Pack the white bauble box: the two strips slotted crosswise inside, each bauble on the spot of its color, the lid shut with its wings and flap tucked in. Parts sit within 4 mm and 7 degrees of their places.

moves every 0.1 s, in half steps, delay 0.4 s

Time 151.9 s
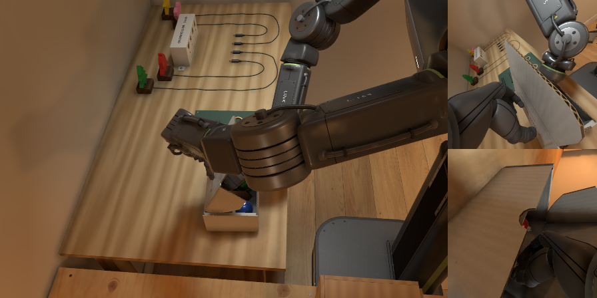C551 R475729410438562548445510417011t512522605i513556606m506537562r492534555l482533550e539651461 L473698395509596474495474404026t512487604i512435605m505463562r492466556l482467550e506608338

Rt500505500i500495500
Rt500507500i500493500
Ri501493500
Rt500507499i501492499
Rt501503499i501496499
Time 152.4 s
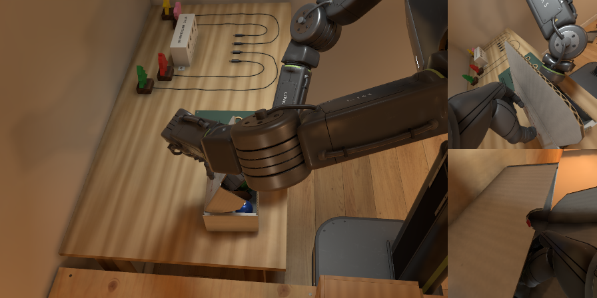C551 R475730410438562548445510417010t512523605i513555606m506537562r492534555l482533550e539652461 L473698395509596474495474404026t512487604i512435605m505463562r492466556l482467550e506608338

Rt501507497i501492497m500500499r500500499l500500499
Rt501508497m500500497r500500497l500500498
R502496502i501492498
R504494503498500502500i501493498m500500497l501500498
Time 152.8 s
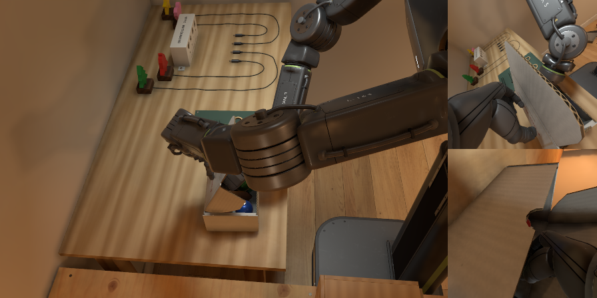C551 R475730410438562548445510417003t512528605i513549606m506537562r492534555l482533550e539652461 L473698395509596474495474404026t512487604i512435605m505463562r492466556l482467550e506608338

R505494505492500503500m500500497r500500498l501500498
R507494505486500502500
R507496507481500504500
R507498509481500504500m500500498r499501498l500501499
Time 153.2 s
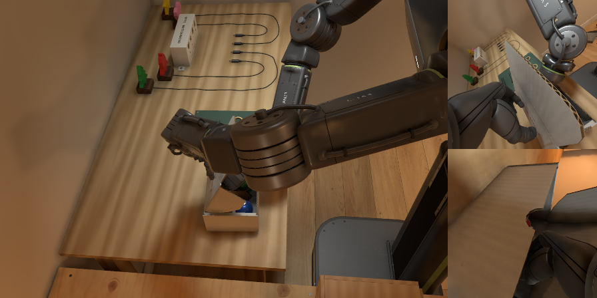C551 R475730410438562548445510417002t513528604i513549606m506537559r492534553l482533548e539651461 L473698395509596474495474404026t512487604i512435605m505463562r492466556l482467550e506608338

R507500507486500502500
R505502505490500503500
hold
hold
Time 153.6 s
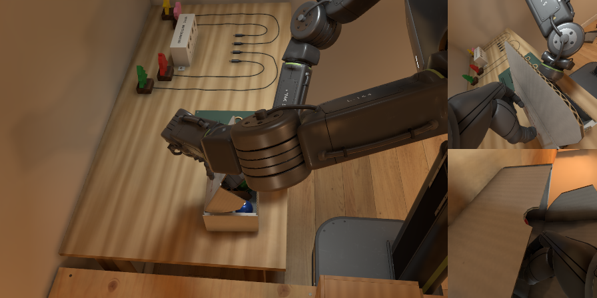C551 R475729411438565544445503417002t513528604i513549606m506537557r492534551l483533547e540652465 L473698395509596474495474404026t512487604i512435605m505463562r492466556l482467550e506608338

hold
hold
hold
Rt500506499i501494498l500500499
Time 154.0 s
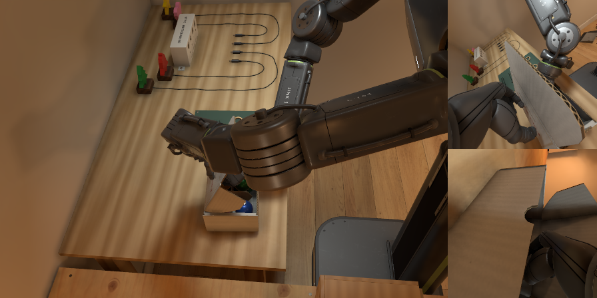C551 R476730411437566540445497417002t513528604i513549606m506537556r491535550l482534546e541653466 L473698395509596474495474404026t512487604i512435605m505463562r492466556l482467550e506608338

Rt500502499i500498499
Rt500499500i500501500l500500501
Ri500501500l500500501
Rt500498500i500502500
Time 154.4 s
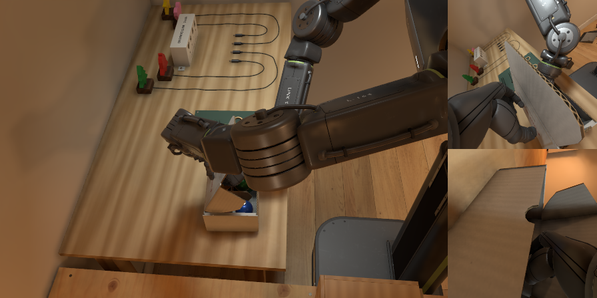C551 R476730411437566540445497417002t513528604i513549606m506537556r491535550l482534546e541653466 L473698395509596474495474404026t512487604i512435605m505463562r492466556l482467550e506608338

Rt500498500i499502500
Rt500495500i499506500m500500501r500500501
Rt500496500m500499503r500499502l500500501
Rt500498500m500500504r500498503
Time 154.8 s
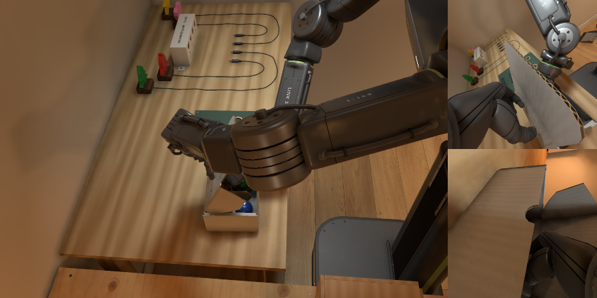C551 R476730411437566540445497417004t512527605i513550606m506537556r491535550l482534546e541653466 L473698395509596474495474404026t512487604i512435605m505463562r492466556l482467550e506608338

Rm500500504l500500501
Ri500500499m500500504r500499502l500500501
R504492501m500500502r500500502
R506484499m499500502l501500501
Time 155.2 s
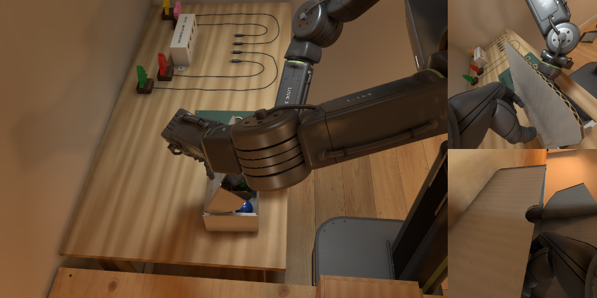C551 R476730411437566540445497417011t512523605i512555606m506536557r491534551l481534547e541653466 L473698395509596474495474404026t512487604i512435605m505463562r492466556l482467550e506608338

R516474498l501500501
R527468494500502498500r500501501
R535466495493506493500l500500501
R537468497486514486500e497490526
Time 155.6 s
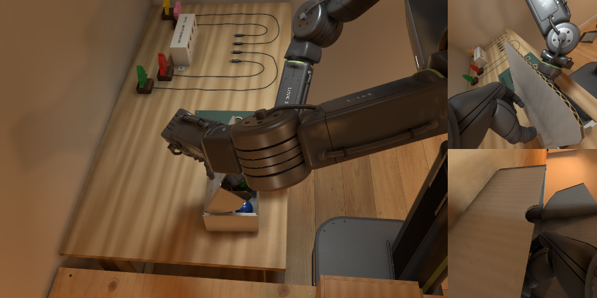C551 R476729411437566540445497417011t512523605i512556605m506536561r491533554l481534548e541652467 L473698395509596474495474404026t512487604i512435605m505463562r492466556l482467550e506608338

R536470499477524479500r500500501e497490526
R536470501472532472500
R536472503468536469500
R536472505468536467500
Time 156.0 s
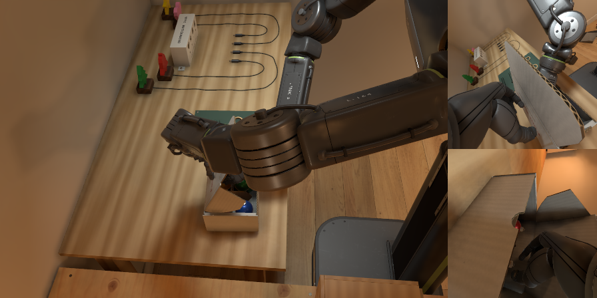C551 R480725410439568540443497418011t512523605i512556605m505536562r491534555l482534549e541651471 L473698395509596474495474404026t512487604i512435605m505463562r492466556l482467550e506608338

R536476505470538466500
R538480505473540464500
R538486503477540463500
R538492503483540463500
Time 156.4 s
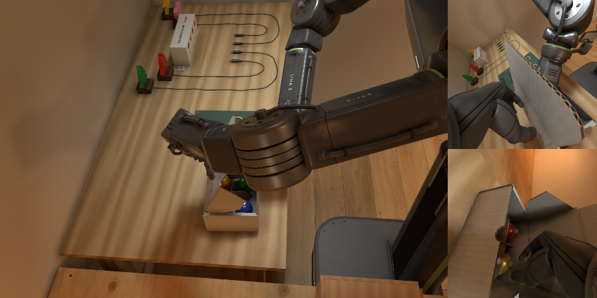C551 R486720410459584536428494431011t512523605i513556605m505536562r491534556l482534549e541650475 L473698395509596474495474404026t512487604i512435605m505463562r492466556l482467550e506608338

R532496504488534468500
R526496502491526475500
R518498502494516485500
R510498501
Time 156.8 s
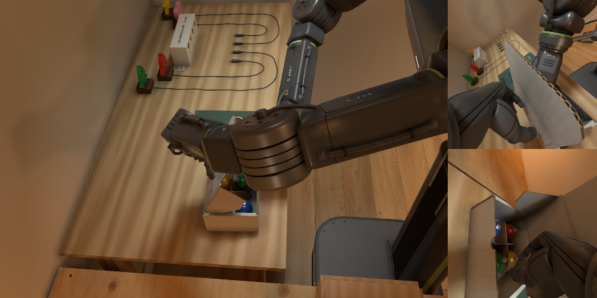C551 R492718411481593530415500447011t512523605i513556605m505536562r491534556l482534549e543651478 L473698395509596474495474404026t512487604i512435605m505463562r492466556l482467550e506608338

hold
hold
Rt500497500i500503500
Rt500492500i500508500
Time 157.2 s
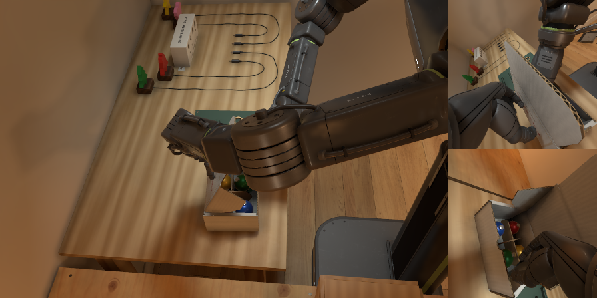C551 R496718411498596527409509459011t512523605i513556605m505536562r491534556l482534549e544652477 L473698395509596474495474404026t512487604i512435605m505463562r492466556l482467550e506608338

Rt500486500i500514500
Rt500483500i500517500
hold
hold
hold
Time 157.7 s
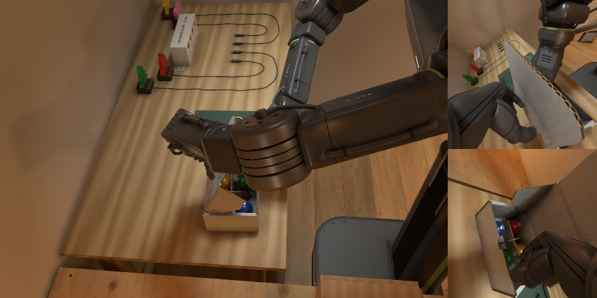C551 R497718411498596527409510460018t512518605i513561605m505536562r491534556l482534549e544652477 L473698395509596474495474404026t512487604i512435605m505463562r492466556l482467550e506608338

hold
R502500500
R503512506e496498499
R502524512
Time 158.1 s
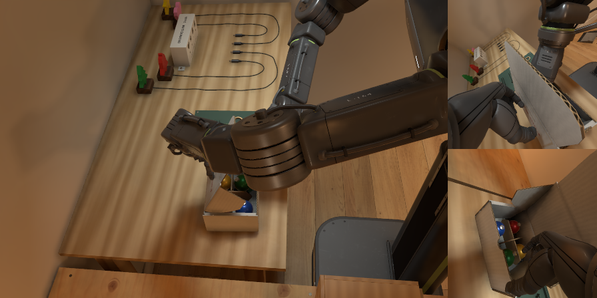C551 R497718411498596527409510459040t512503605i513575605m505536562r491534556l482534549e544652477 L473698395509596474495474404026t512487604i512435605m505463562r492466556l482467550e506608338

R502536516
R504540517
R504536513
R503530506
hold
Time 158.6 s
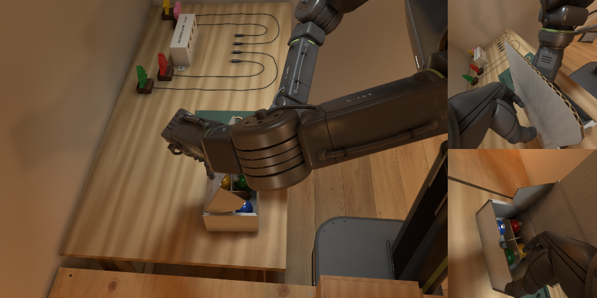C551 R496720412498596527409510459040t512503605i513575605m505536562r491534556l482534549e544652478 L473698395509596474495474404026t512487604i512435605m505463562r492466556l482467550e506608338

R502510500
hold
hold
hold
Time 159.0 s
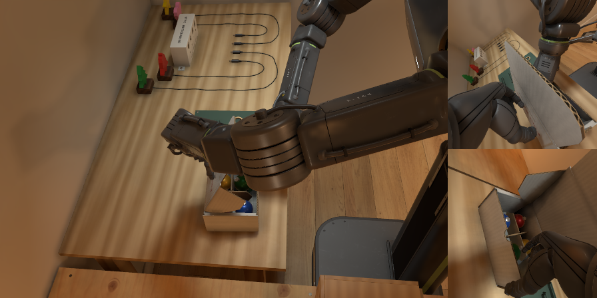C551 R497726414498596527409510460040t512503605i513576605m505536562r491534556l482534549e545654477 L473698395509596473495474404026t512487604i512435605m505463562r492466556l482467550e506608338

R502500500
R502504500500502500500
R502506500
R504506501
R506504501
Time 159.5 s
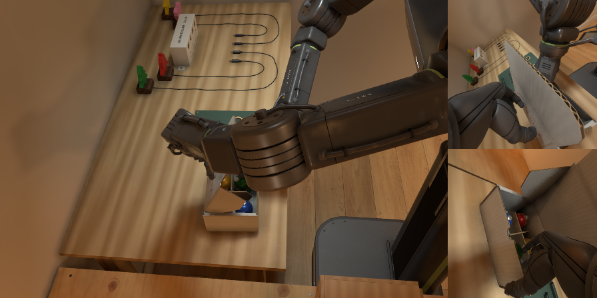C551 R497727414498596527409510459040t512503605i513575605m505536562r491534556l482534549e545654477 L473698395509596474495474404026t512487604i512435605m505463562r492466556l482467550e506608338

R510502501
R514502502
R516502502
R516502500
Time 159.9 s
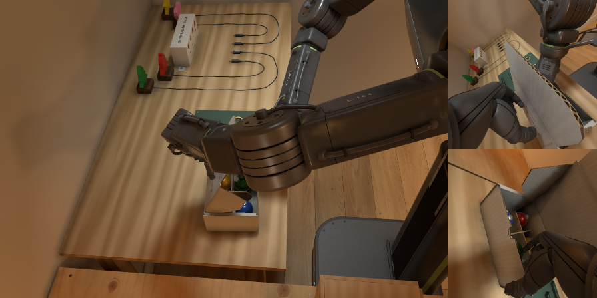C551 R497728414499596527409510460040t512503605i513576605m505536562r491534556l482534549e546654476 L473698395509596474495474404026t512487604i512435605m505463562r492466556l482467550e506608338

R516502502i500500501
R516502502
R516502502
R514502502i501499500
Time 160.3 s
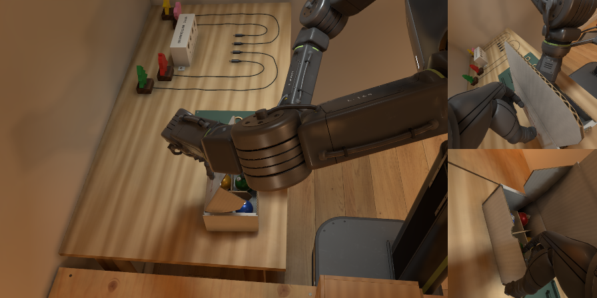C551 R499728414498596527409509460040t512503605i512576605m505536562r491534556l482534549e547655477 L473698395509596474495474404026t512487604i512435605m505463562r492466556l482467550e506608338

R514502502
R514504504
R514504504m501500501
R512504504
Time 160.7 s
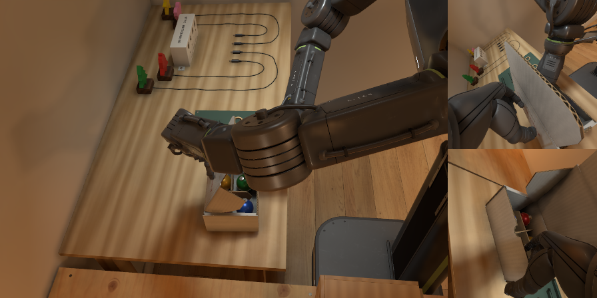C551 R501728414498596526409509460041t512503605i512576606m505537562r491534556l482534549e548655478 L473698395509596474495474404026t512487604i512435605m505463562r492466556l482467550e506608338

R512504502
hold
R508502503
R506500503
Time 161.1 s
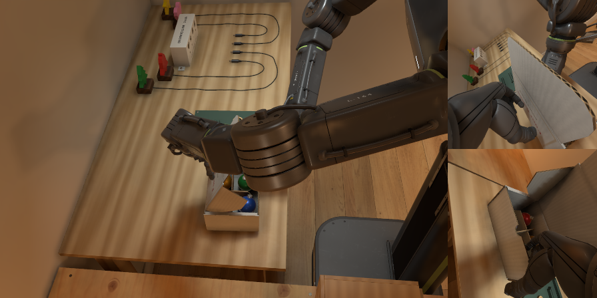C551 R502728414498596527409509460040t512503605i513575606m505537562r491534556l482534549e548655478 L473698395509596474495474404026t512487604i512435605m505463562r492466556l482467550e506608338

R506496503i500501500
R504484501
R503472496e487488504
R500460486m499500500
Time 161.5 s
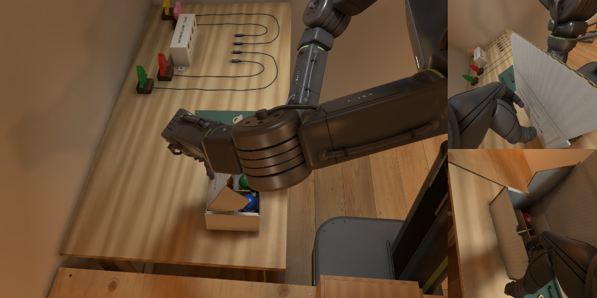C551 R503728414498596527409509460040t512503605i513575606m506537562r491534556l482534549e549656479 L473698395509596474495474404026t512487604i512435605m505463562r492466556l482467550e506608338

R499454476
R498454467
R499458466
R499470476
